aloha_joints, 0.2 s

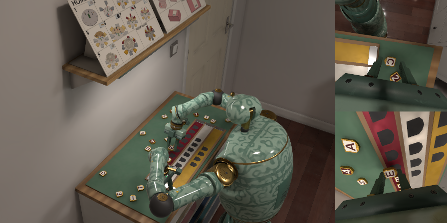R joints 103 13 -84 95 121 -96 19, 485 56 60, -1 27 -96, -100 -4 0, 34. L joints 137 76 -122 135 147 -115 96, 326 315 51, -27 0 -96, -2 100 0, 47. Torso joints 207. Base. Camera -317 1269 1407, 45 -65 -61, -81 -59 3
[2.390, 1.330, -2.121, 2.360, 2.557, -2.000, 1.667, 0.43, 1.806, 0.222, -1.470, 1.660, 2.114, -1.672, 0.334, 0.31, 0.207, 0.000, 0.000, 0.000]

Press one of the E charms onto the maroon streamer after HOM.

[2.381, 1.326, -2.124, 2.358, 2.550, -1.998, 1.668, 0.43, 1.794, 0.198, -1.472, 1.680, 2.110, -1.673, 0.308, 0.00, 0.207, 0.000, 0.000, 0.000]
